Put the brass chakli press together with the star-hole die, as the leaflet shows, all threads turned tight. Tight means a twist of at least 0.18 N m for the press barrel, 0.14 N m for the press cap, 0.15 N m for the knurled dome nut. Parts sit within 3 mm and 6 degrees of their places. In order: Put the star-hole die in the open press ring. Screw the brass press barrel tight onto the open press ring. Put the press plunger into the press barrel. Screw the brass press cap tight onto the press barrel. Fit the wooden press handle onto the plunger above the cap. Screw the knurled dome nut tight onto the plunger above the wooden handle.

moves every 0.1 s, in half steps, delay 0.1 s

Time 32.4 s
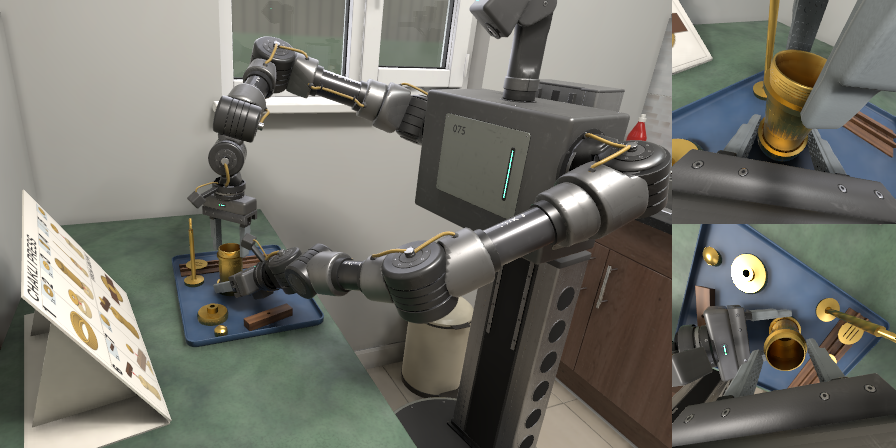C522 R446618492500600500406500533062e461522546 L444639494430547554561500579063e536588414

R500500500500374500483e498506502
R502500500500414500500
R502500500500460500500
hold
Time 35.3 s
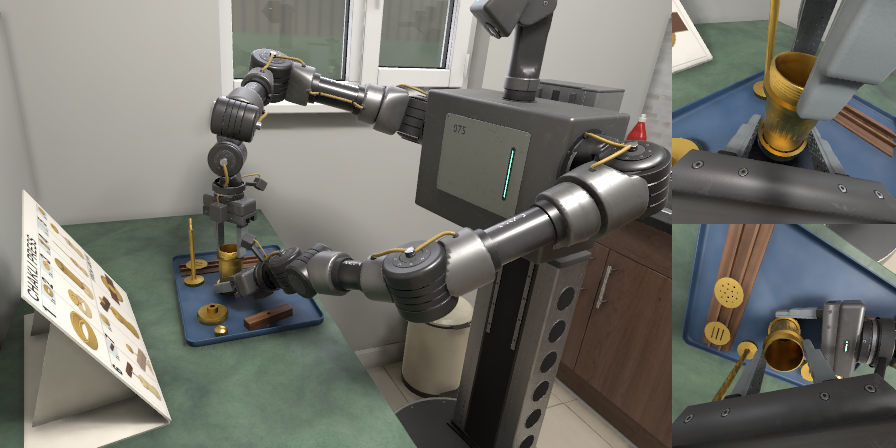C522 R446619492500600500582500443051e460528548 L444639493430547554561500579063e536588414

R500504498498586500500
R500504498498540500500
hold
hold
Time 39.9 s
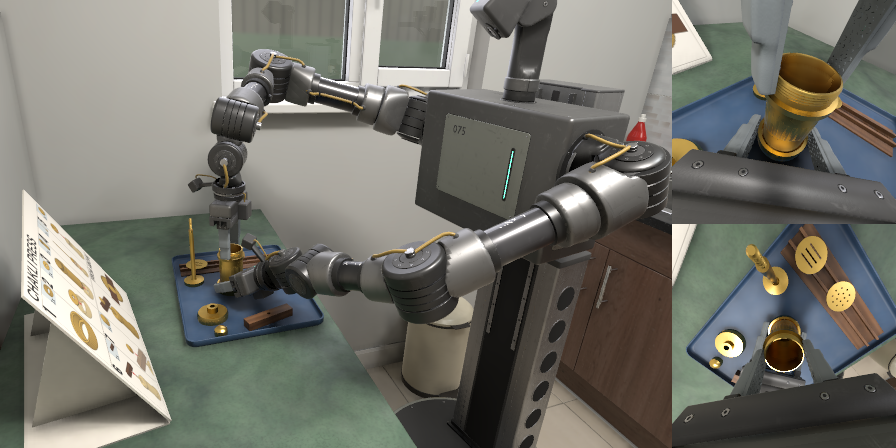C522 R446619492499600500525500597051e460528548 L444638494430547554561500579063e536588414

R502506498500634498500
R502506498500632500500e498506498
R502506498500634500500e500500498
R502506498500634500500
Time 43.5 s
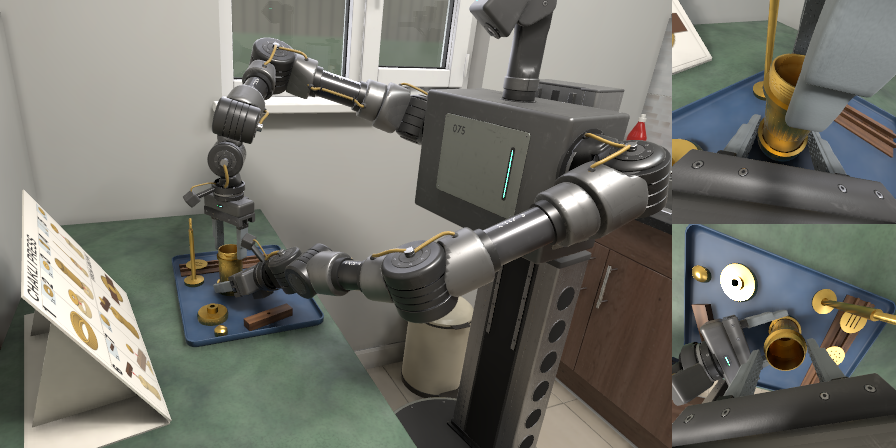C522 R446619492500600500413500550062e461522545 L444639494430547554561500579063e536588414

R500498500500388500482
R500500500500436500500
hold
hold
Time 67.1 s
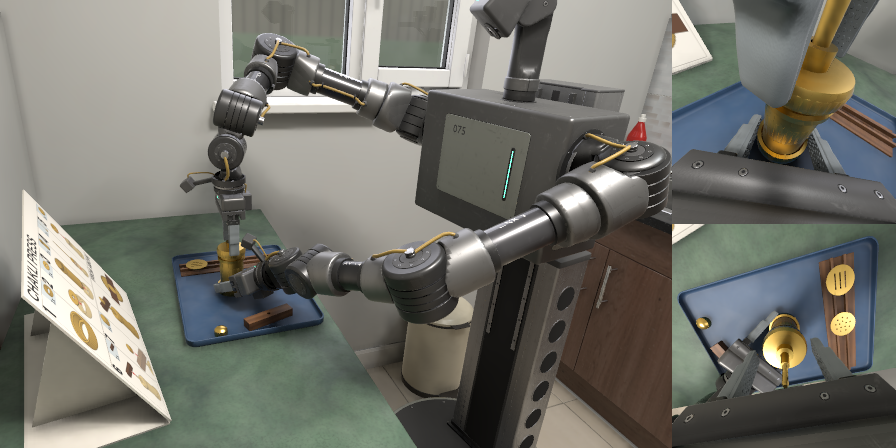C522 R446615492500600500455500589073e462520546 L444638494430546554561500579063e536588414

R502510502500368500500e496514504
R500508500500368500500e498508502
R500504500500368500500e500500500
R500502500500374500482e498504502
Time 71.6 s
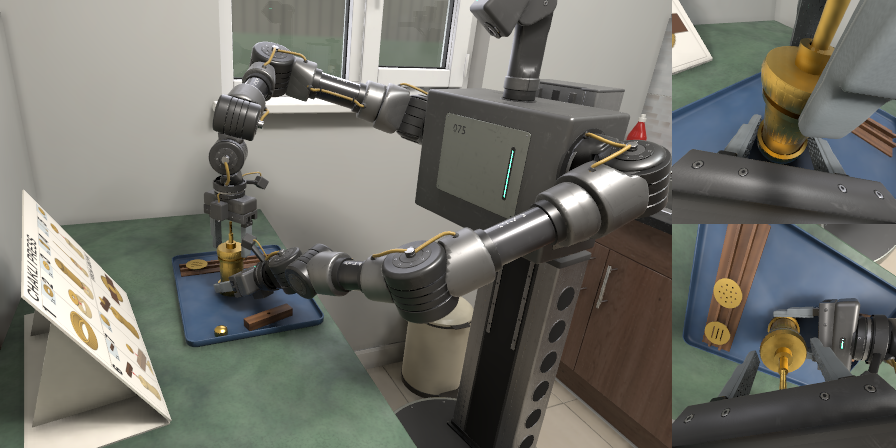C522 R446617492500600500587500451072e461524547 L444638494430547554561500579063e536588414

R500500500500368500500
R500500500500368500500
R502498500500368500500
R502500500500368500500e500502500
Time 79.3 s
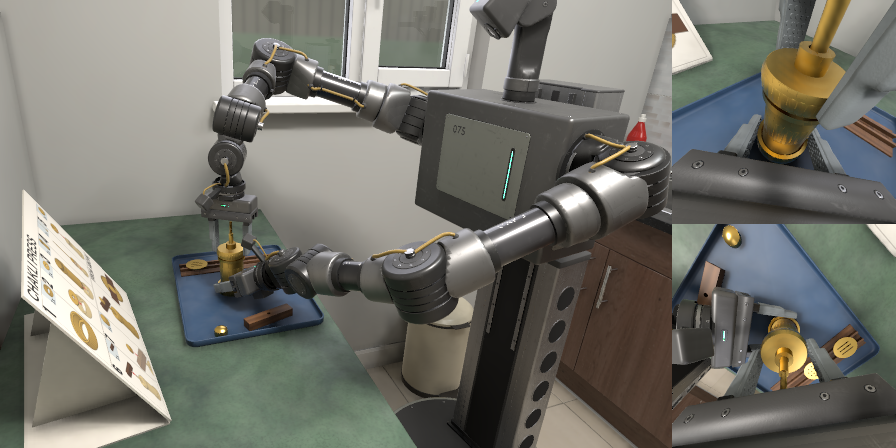C522 R446618492500600500404500528062e461522546 L444638494430547554561500579063e536588413

R502506500500638500500e494524508
R502506500500640500500
R502506500500640500500
R502506500500638500500e498510502
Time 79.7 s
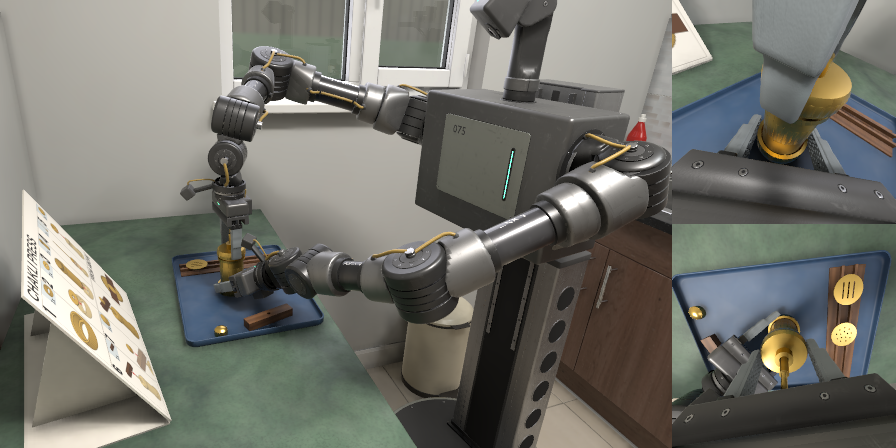C522 R446618492500600500461500592061e460527547 L444638494430547554561500579063e536588414

R502506500500638500500e500500498
R502506500500640500500
R502506500500640500500e498506500
R502506500500640498500e498506500
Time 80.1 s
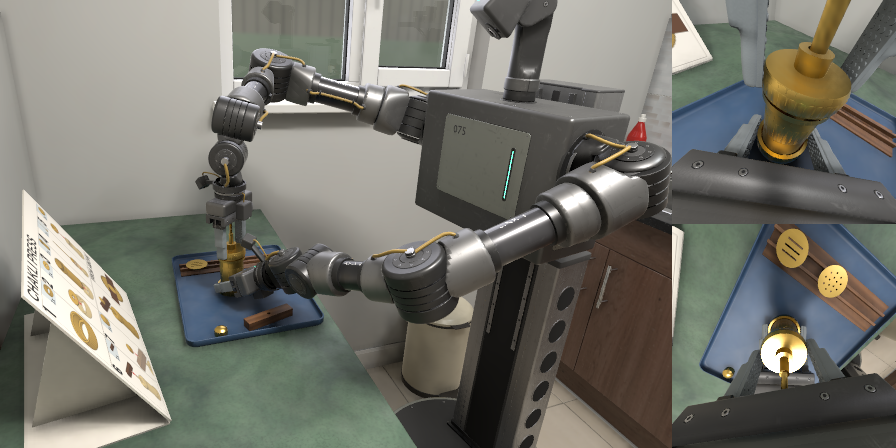C522 R446618492499600500547500588061e460528547 L444638494430547554561500579063e536588414

R502506500498638498500e500500500
R502506500498638500500e500500498
R502506500500638500500
R502506500500638500500e498508498
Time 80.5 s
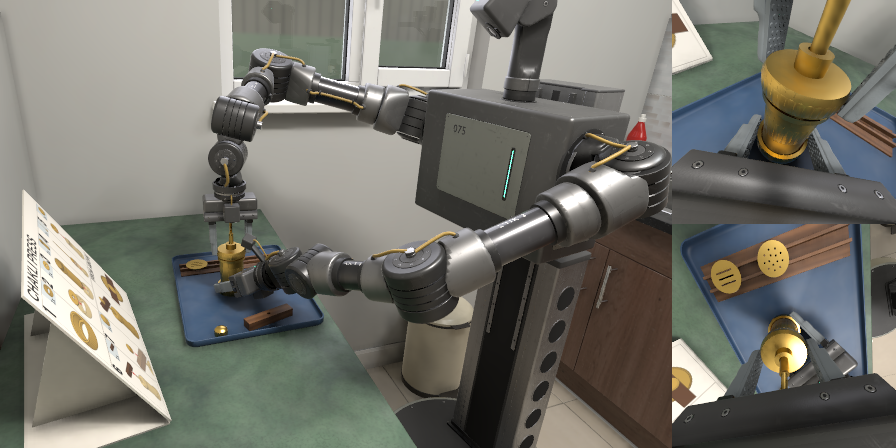C522 R446618492500600500595500530061e460528548 L444638494430547554561500579063e536588414

R502506500500640498500e500500498
R502504500500640498500
R502502500500640498500
R502502500500630500500e496518506
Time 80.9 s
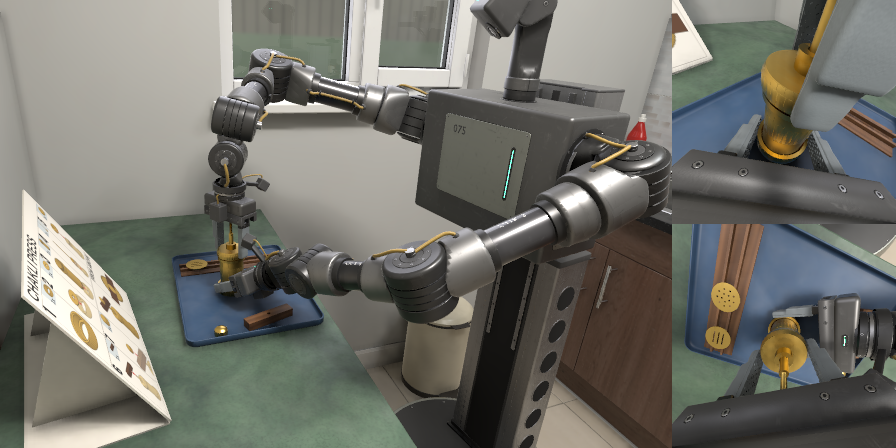C522 R446618492500600500577500436061e460528547 L444638494430547554561500579063e536588414

R502500500498590500500
hold
hold
R500500498500506500500
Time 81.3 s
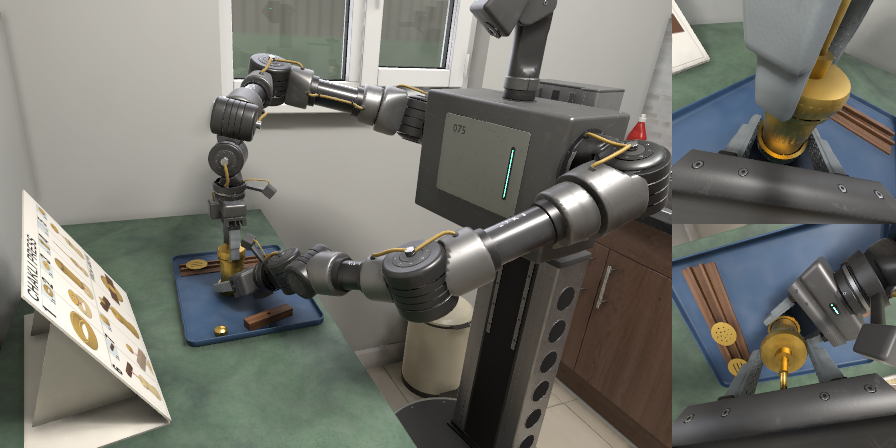C522 R446618492500600500538500408061e459530548 L444638494431547555563500578063e536587414

hold
hold
R502500498500504500511 L500498498500496500517
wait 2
R500500500500504500500
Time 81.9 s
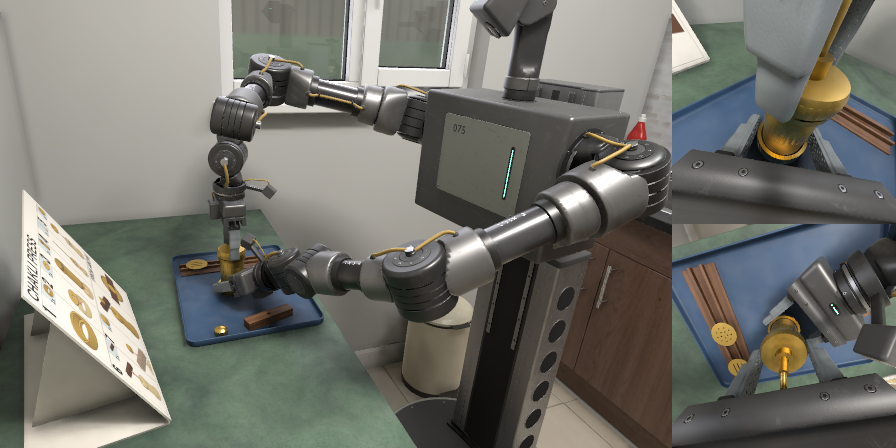C522 R446618492500600500538500407066e459530548 L444638494431546555562500578074e536587413

hold
hold
R500490500500486500500e506476498 L508492492
R500472500500462500500e510458497 L525476479
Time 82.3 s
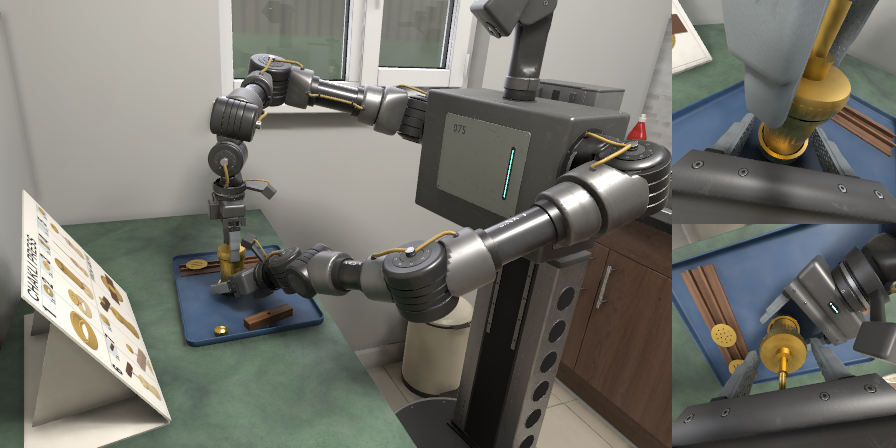C522 R446618492500600500536500407072e459530548 L444638493430547554561500579080e536587414

R502450498500432500500e514444499 L546452463502500502497
R504434496500406500500e516442501 L565432452
R506438492500390500500e518444497 L573422444504500504500
R509452488500384500500e517452491 L575416442504500504495
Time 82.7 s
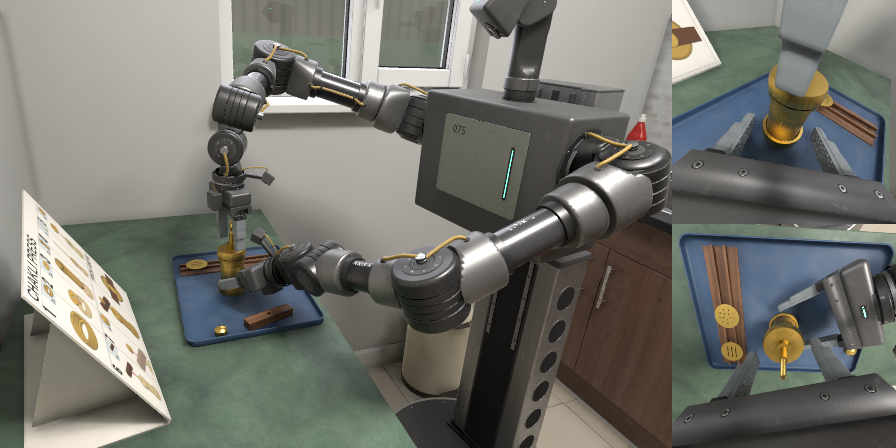C522 R447611492500600500567500426072e461522548 L451631488429546554561500579077e539585402

R517478481500384500496e511468481 L575416442504500506490
R524504469500384500500e506484470 L573414444506502506500
R532528462500382500490e502498458 L573414444506502506496
R537544456500382500500e501508452 L573412444506502506500
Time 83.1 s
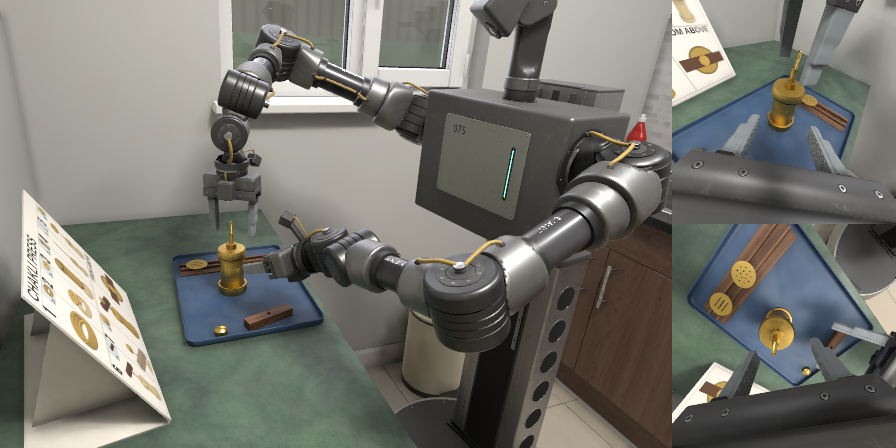C522 R449605488500600500600500492071e464515545 L465615477428542555561500580067e547578383

R539550454500384500495e501512446 L573412444504500506494
R539552452500384502500e501514442 L575412444506500506500
R539554454500382502495e499524444 L575412444506500506495
R541552452500382500500e497534448 L575414442506502506500
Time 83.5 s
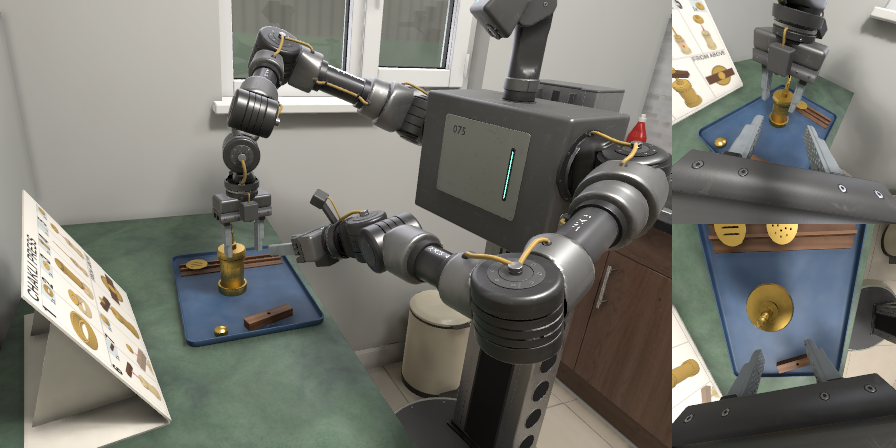C522 R456614480500600500578500562057e464517535 L479599467426537556561500580057e557570369

R539552454500384500495 L573414444506502506495
R539552452500384500500 L573414444e574428438
R539554454498382500495e505534444 L567422450504500504500e571434448
R541552452498382500500e505538444 L554434459504500504500e560446459
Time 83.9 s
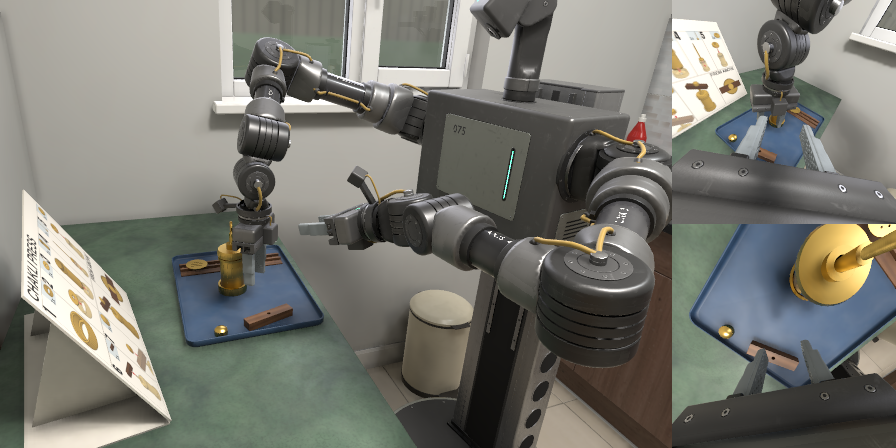C522 R463624471500600501514499599047e464522524 L493583456425532558561500579047e570559357

R534548458498394500497 L538460474e544470472
R528538466500414500500 L517478487e523482485
R517526479500442500500 L504494496500500500497
R509512488500470500500
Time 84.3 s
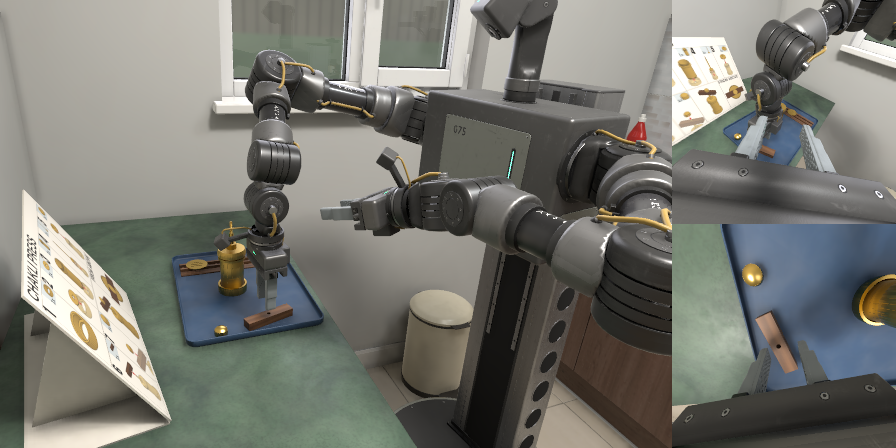C522 R470633463500600500448500585039e466528514 L501574450424530558561500579047e579551351

hold
hold
hold
hold
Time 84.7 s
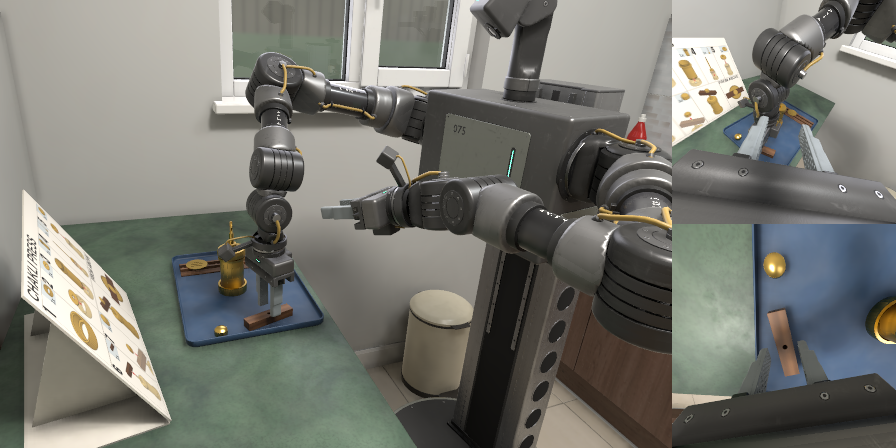C522 R471635462500600500437500578039e467529512 L501574450424530558561500579044e579551351

hold
R500512502500500500497
R498526502
R498532502
R500526502
R500514502498500502500
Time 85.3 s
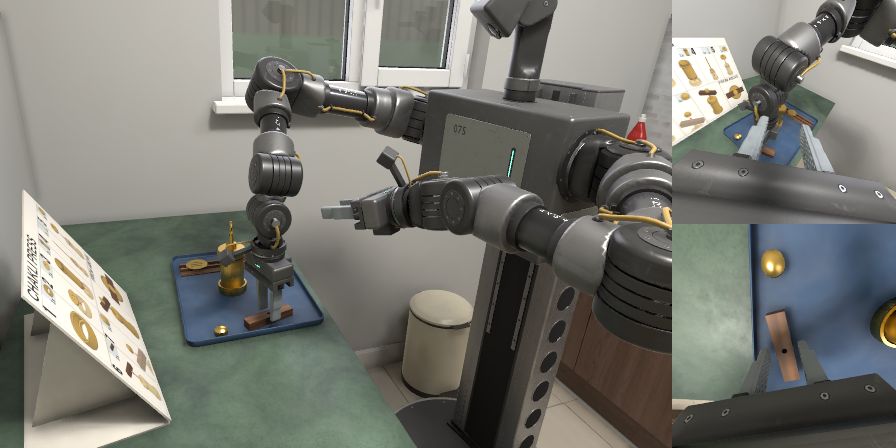C522 R471638462501600501437500578039e466531511 L501574450424530558561500579044e579551351

hold
hold
R500500500500500500481
hold
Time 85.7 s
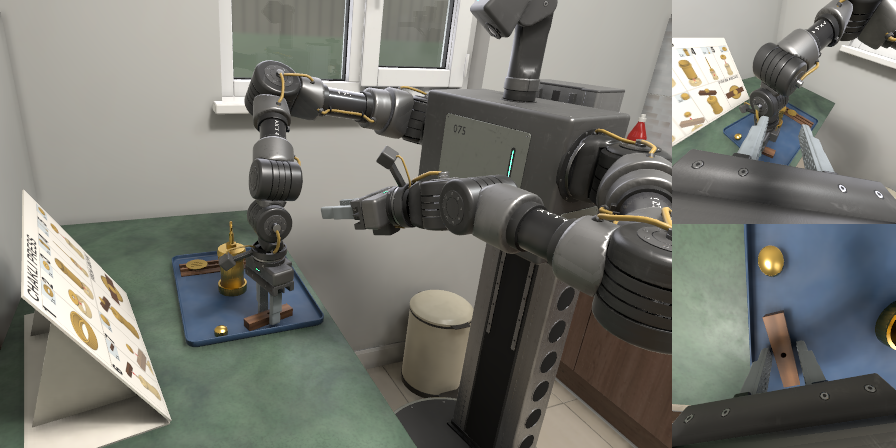C522 R471640462500600500437500578036e466533512 L501574451424530558561500579044e579551351

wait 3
R500502500500500500490
hold
hold
R500474504500498500500
R495446510500492500500
R482416529500466500500e497440546
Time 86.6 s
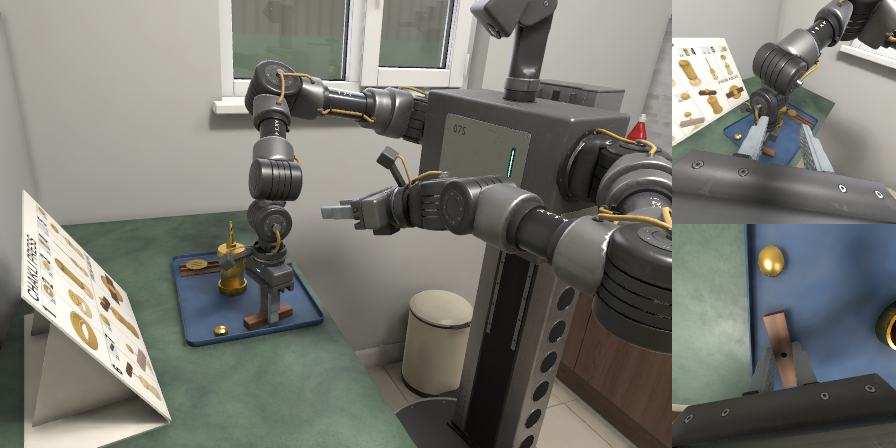C522 R471640462500600500437500578024e466532512 L501574451424530558561500579044e579551351

R471406548502440500500e494436568
R460400564500424500500e495434582
R458400568500420500500e497438590
R458402570500418500500e505438588
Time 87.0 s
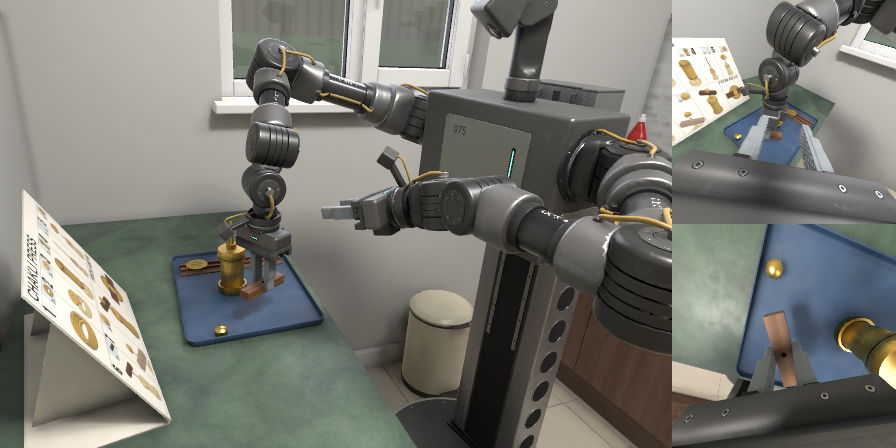C522 R466623470500600500416500554024e465521523 L501574450424530558561500579044e579551351

R460402568502418500500e511440581
R458402568502418500500e513448581
R458400568502418500500e518450577
R458404570502420500500
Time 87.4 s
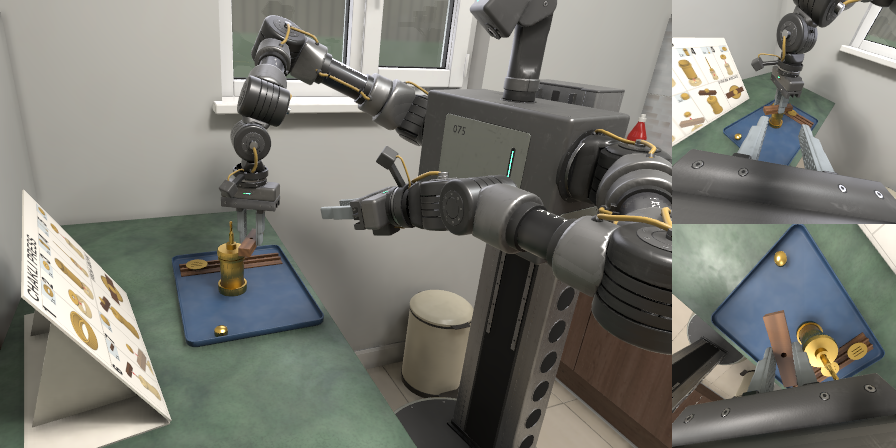C522 R458604483500600499400500505024e466509539 L501574450424530558561500579044e579551351

R458408568502418500500
R465444560502410500500
R471488546500406500500
R482532529500420500500e487524521
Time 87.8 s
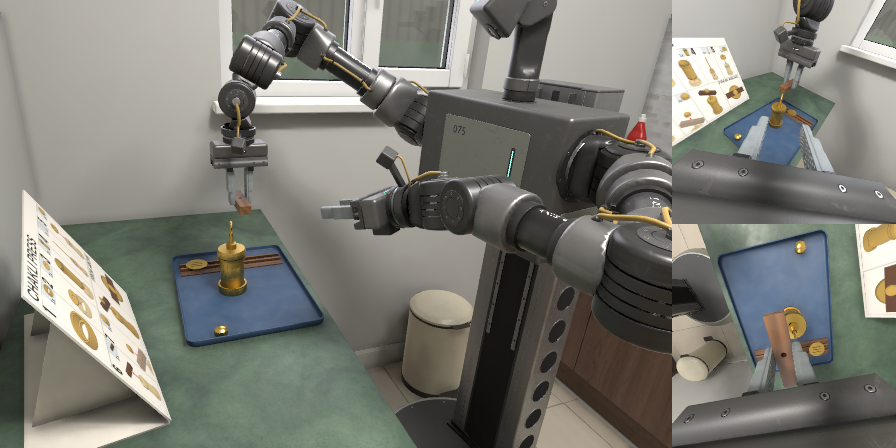C522 R451588495500600500412500453024e471501552 L501574451424530558561500579044e579551351

R491550512500442500500e479536509
R498542502500468500500
hold
R502502498
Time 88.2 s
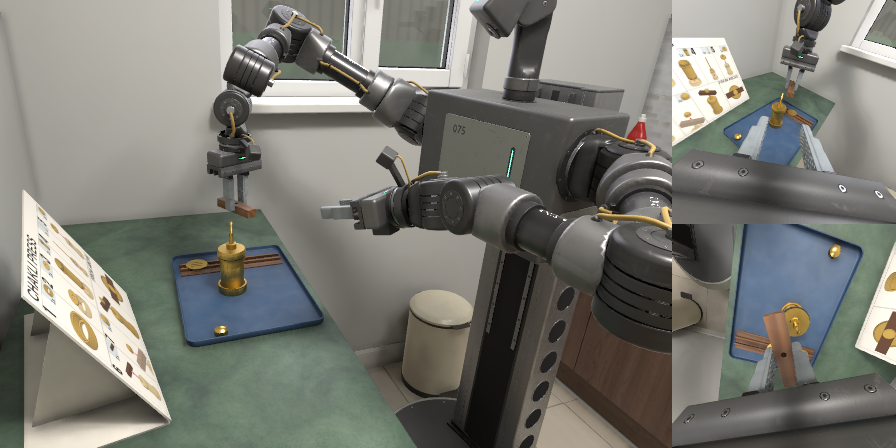C522 R448595499500600500438500422024e468505554 L500574451424530558561500579044e579551351

hold
hold
hold
hold
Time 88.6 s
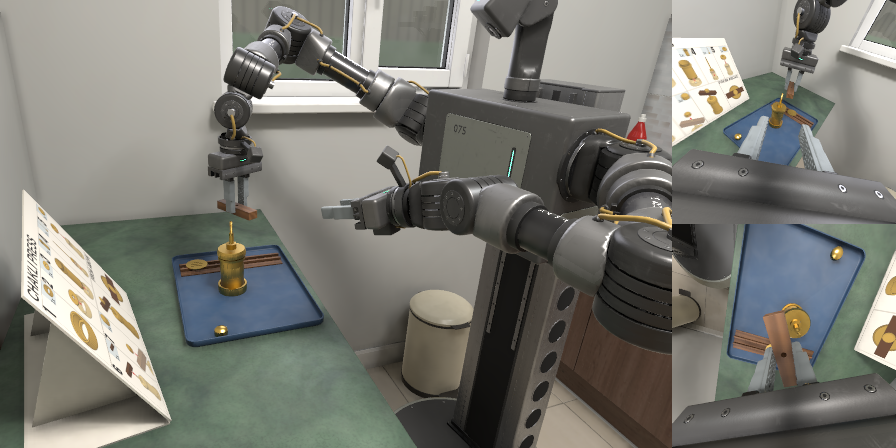C522 R448595498500600500439500421024e468505554 L501574451424530558561500579044e579551351

R498500500
hold
hold
hold
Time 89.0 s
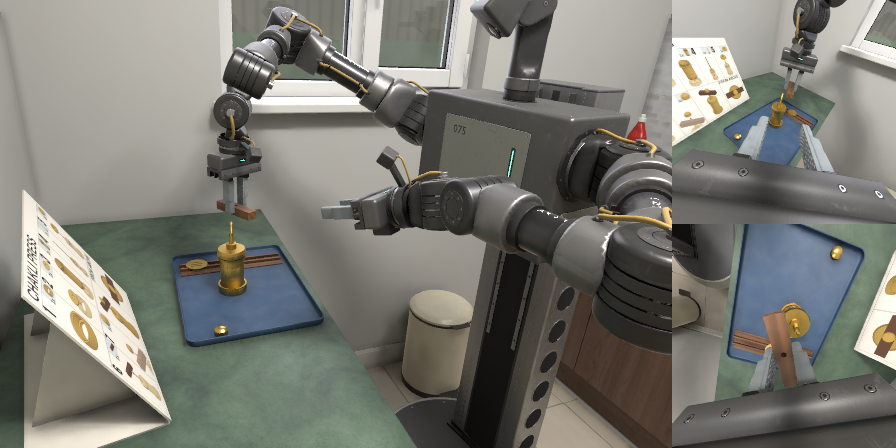C522 R448595498500600500439500421024e468506554 L501574450424530558561500579044e579551351

R495502482
R492506465
R490510461
R493516474
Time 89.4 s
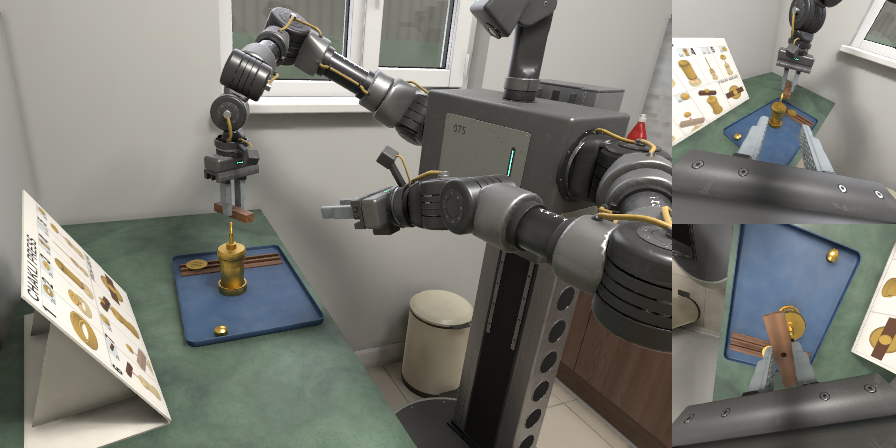C522 R447596495500600500439500421024e468506551 L501574451424530558561500579044e579551351

R497520488
R498520498
R500514502
hold
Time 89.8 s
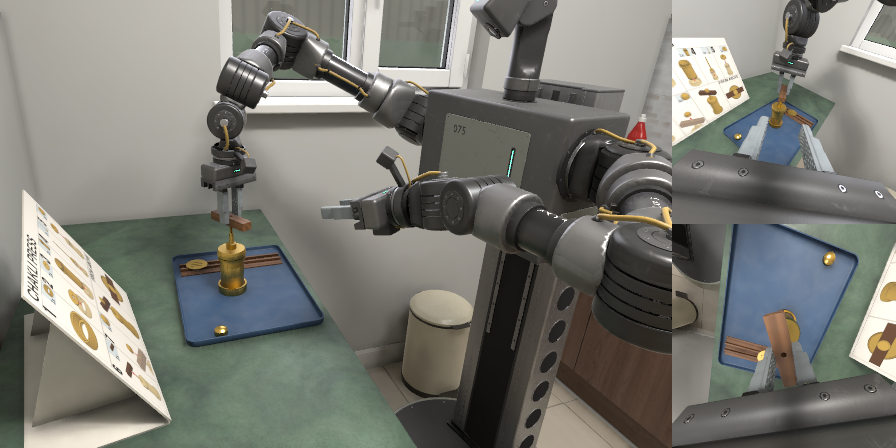C522 R446600492500600500439500421024e467508547 L501574451424530558561500579044e579551351

hold
hold
R500498500
R500506500
R500518500
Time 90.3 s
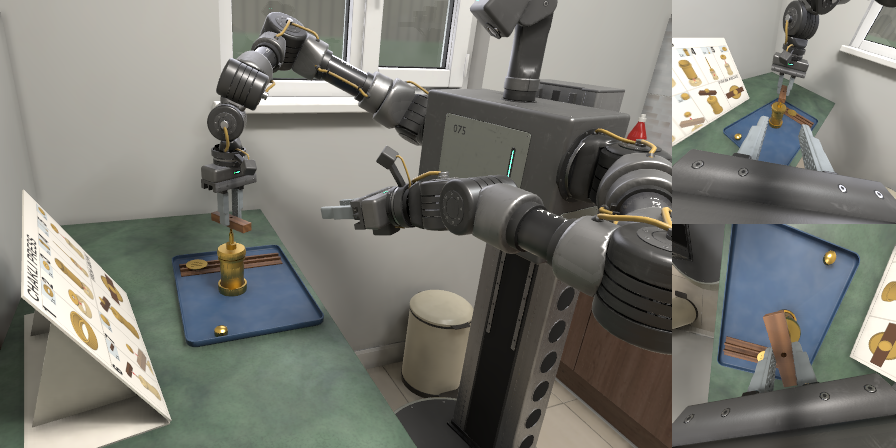C522 R446600492500600500439500421024e466509547 L501574451424530558561500579044e579551351

R500526500e490524499
R500526500e488530501
R500520500e490524501
Re494514500
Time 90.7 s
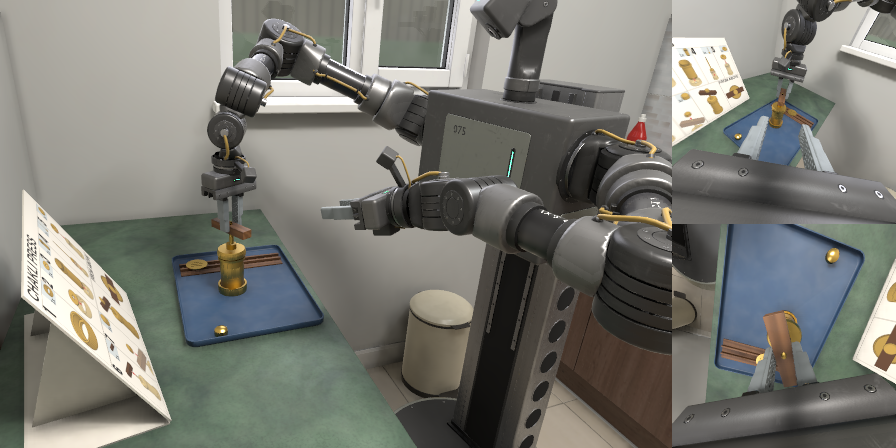C522 R446605492500600500439500421024e465512547 L501574450424530558561500579044e579551351

hold
hold
R500504500
R500504500500500500512
hold
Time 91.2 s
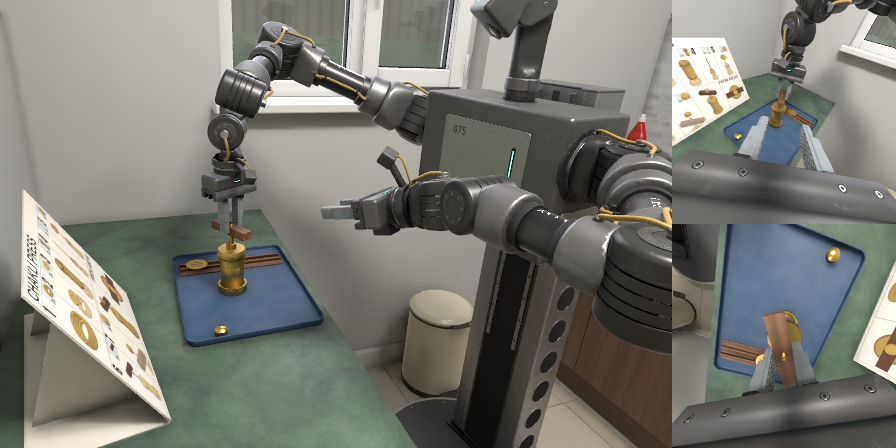C522 R446605492500600500439500421024e464514548 L501574450424530558561500579044e579551351

hold
hold
R500494500
R502472500500504500500
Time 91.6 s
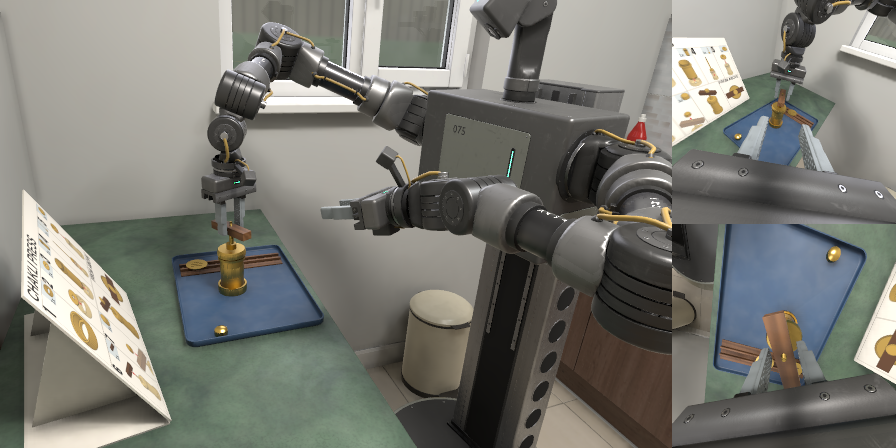C522 R446606492500600500439500421036e464514548 L501574450424530558561500579044e579551351

R500446496500510500500
R501428478500518500500
R502432456500524500503
R506474426502526500500
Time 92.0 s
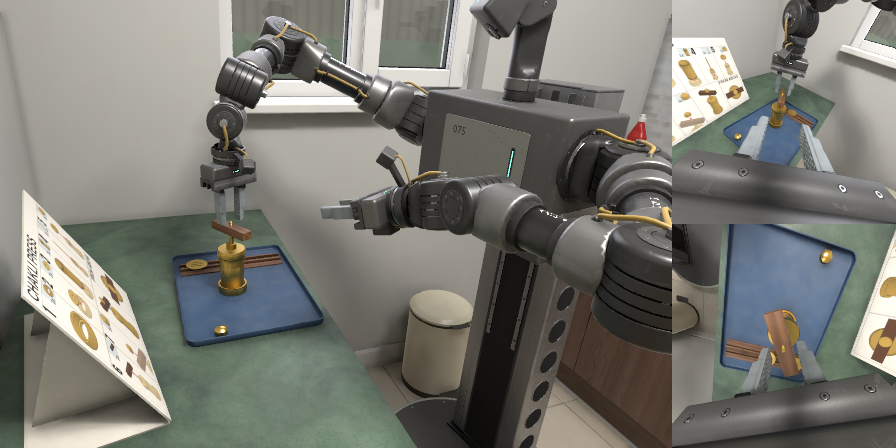C522 R446598491500600499434500425036e466510547 L501574451424530558561500579044e579551351

R505520404502524500505
R506556394502522500500
R504564392500520500500
R506566394498520500500
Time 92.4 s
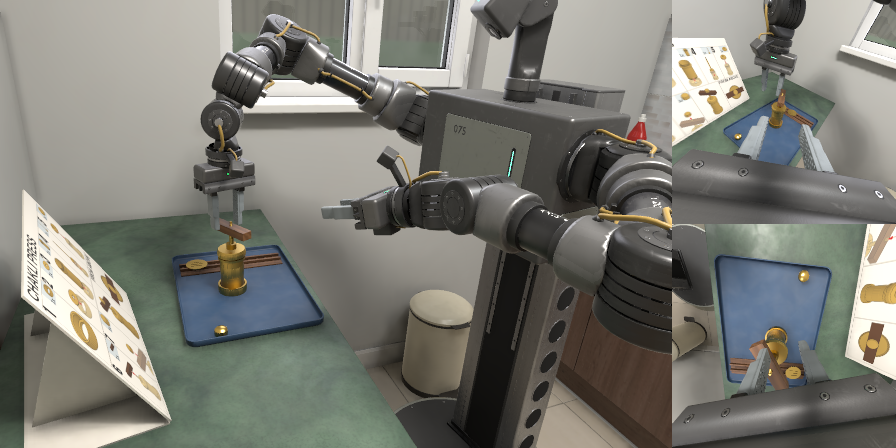C522 R448598475500600501423501436041e467511531 L501574450424530558561500579044e579551351

R506566396498520502504
R505574404498522502500
R505588416500522502500
R503604444500522500500
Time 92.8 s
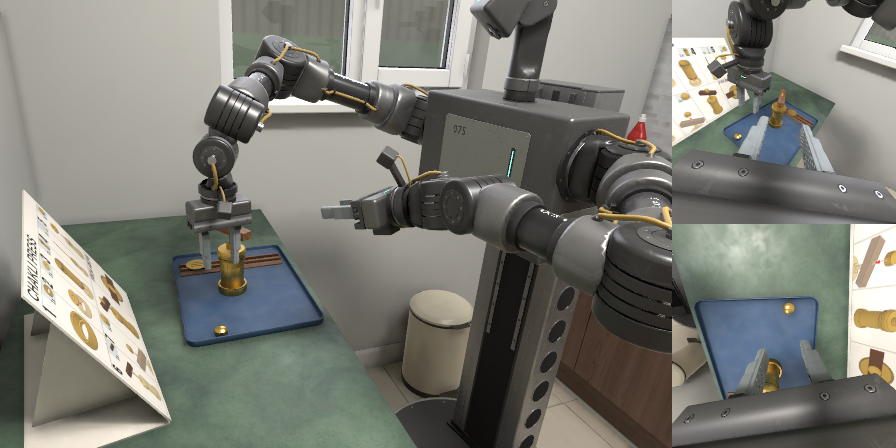C522 R449610456500600500415500447045e469522512 L501574451424530558561500579044e579551351

R502612470500522500500
R498600492498518500500
R498578500498514502500
R498542502
